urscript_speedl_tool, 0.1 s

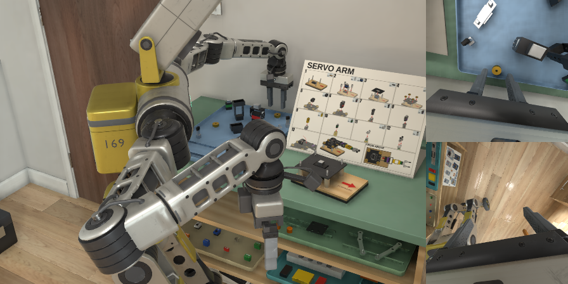R 59 627 793, 0 100 0, 9 0 -100, 110. L 189 815 1831, 0 100 0, -83 0 56, 41. Base. Camera 876, -3 46 89, 100 6 0

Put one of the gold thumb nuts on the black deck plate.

speedl(in_tool([0.000, 0.000, 0.000, 0.00, 0.00, 0.00]), a=5) # right
rq_move(0) # right
speedl(in_tool([-0.005, 0.002, 0.042, 0.00, 0.00, 0.00]), a=5) # left
rq_move(161) # left
set_base([0.000, 0.000, 0.00])
